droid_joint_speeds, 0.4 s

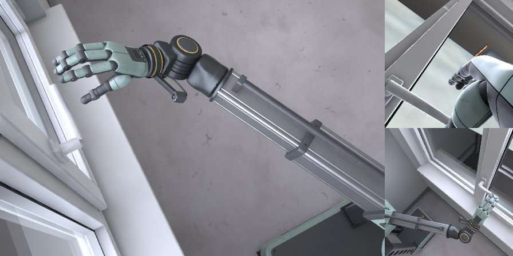R joints 60 100 188 176 120 -60 -96, 635 -639 1423, 99 0 -11, 11 0 99, 94, tips 15 -8 124, 21 101 125, 4 102 126, -13 103 122. Torso joints 691. Camera 601 -257 2090, -16 -31 -94, -89 46 0

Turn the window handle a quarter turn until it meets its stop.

[0.18, 0.06, -0.056, -0.056, -0.04, -0.13, 0.15, 0.00, 0.000, -0.002, 0.000, 0.000, 0.003, 0.000, 0.000, 0.003, 0.000, 0.000, 0.002, -0.001, 0.000]
